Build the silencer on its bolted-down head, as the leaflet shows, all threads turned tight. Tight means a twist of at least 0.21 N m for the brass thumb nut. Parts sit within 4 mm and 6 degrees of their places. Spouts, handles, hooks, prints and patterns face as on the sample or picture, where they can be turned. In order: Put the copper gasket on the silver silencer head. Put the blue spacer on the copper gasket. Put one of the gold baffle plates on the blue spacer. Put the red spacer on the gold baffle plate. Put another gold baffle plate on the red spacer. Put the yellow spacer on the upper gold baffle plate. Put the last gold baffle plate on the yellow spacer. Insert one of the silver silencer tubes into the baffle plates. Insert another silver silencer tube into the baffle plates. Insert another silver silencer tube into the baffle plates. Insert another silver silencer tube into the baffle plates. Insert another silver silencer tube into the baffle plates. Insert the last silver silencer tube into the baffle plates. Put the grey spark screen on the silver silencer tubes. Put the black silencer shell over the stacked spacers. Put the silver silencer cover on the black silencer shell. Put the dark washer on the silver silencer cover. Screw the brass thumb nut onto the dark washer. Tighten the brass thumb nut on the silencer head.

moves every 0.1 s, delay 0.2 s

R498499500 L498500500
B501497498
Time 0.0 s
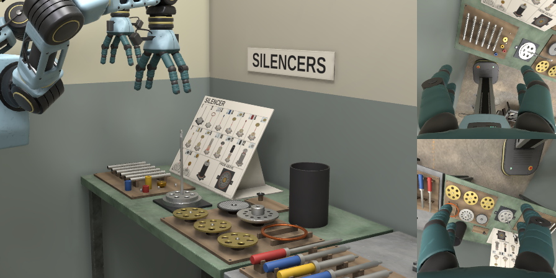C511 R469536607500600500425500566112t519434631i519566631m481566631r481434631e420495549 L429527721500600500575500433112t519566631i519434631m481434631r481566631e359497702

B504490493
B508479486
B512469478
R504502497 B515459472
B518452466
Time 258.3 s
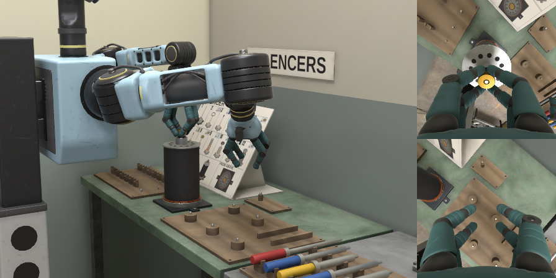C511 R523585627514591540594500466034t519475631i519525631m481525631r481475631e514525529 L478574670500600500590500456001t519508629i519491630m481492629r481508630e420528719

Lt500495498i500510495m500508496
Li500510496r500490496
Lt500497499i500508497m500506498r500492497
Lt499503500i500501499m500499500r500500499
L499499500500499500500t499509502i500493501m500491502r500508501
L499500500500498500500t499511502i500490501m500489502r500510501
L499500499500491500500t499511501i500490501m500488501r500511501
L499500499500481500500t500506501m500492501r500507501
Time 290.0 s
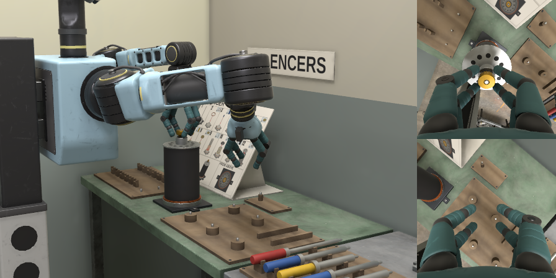C511 R523585627514591540594500466034t519475631i519525631m481525631r481475631e514525529 L478574670500600500590501457022t518519631i519481631m481481631r481519632e420529719

L499500500500447500500e499495500
L499500500500435500500
L499500500500428499500
L499500500500425500500e498494500
L499499500500425500500
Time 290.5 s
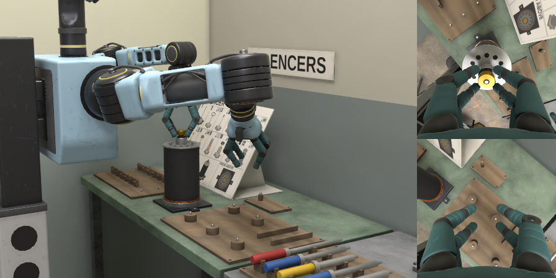C511 R523585627514591540594500466034t519475631i519525631m481525631r481475631e514525529 L478574670499600500599500517022t518519631i519481631m481481631r481519632e420527719

L499499500500431500500
L499499499500442500500
L499500499500459500500
L499500500500477500500
hold
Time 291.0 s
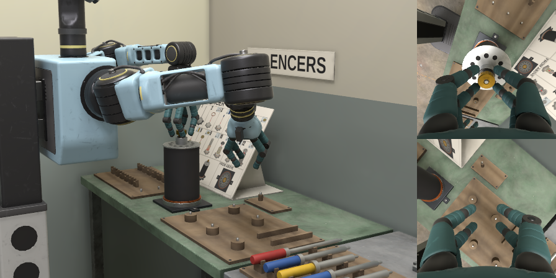C511 R523585627514591540594500466034t519475631i519525631m481525631r481475631e514525529 L478574670500600500542500591022t518519631i519481631m481481631r481519632e419525719

hold
hold
hold
L499499499500501500500t500495500i500505500m500505500r500494500
hold
L499499499500502500500t500495500i500505500m500505500r500494500
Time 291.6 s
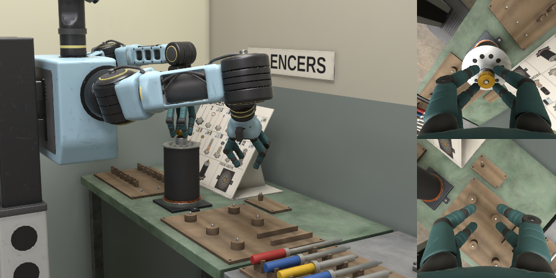C511 R523585627514591540594500466034t519475631i519525631m481525631r481475631e514525529 L478574670500600500530500595021t518518631i519482631m481481631r481519632e419525719

L499500499500504500500t500495500i500505500m500506500r500494500
L498500500500512500500t500495500i500505500m500505500
L498500500500521500500t500492497i500512495m500512495r500487495e500500500
L499499500500535500500t500485492i500522488m500522488r500477487
L499499499500545500500t500486492i500522487m500522487r500476486
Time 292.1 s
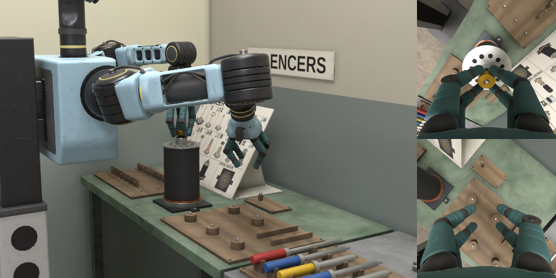C511 R523585627514591540594500466034t519475631i519525631m481525631r481475631e514525529 L478574670500600500540500591006t518511631i519489631m481489631r481511631e419525719

L499499499500545500500t500486493i500520489m500521488
L499498500500538499500t499490496i500518491m500516492r500482490e500500500
L499498501500524499500t499490495i500521489m500515491r500483490
Lt498490495i500522488m500515491r500481489
Lt498493497i500520490m500513493r500482491
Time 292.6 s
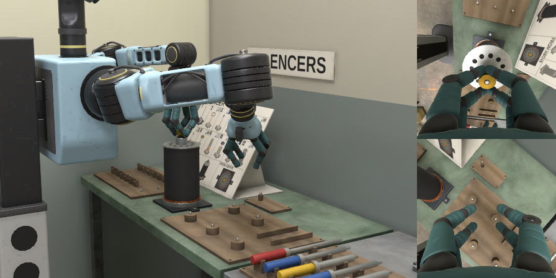C511 R523585627514591540594500466034t519475631i519525631m481525631r481475631e514525529 L478575670500600500583500556000t520502627i519493629m481499627r481505629e419526719

Lt498496498i500516492m500509495r500485492
Lt498498499i500513494m500506497r500488494
L499498500t498500500i500509496m500503499r500492496
L499498500500505500500t498502502i500505499m500499501r500496499
L499498500500512500500t498503502i500504499m500497502r500498500
L499498500500522500500t498504502i500503499m500496502r500499500
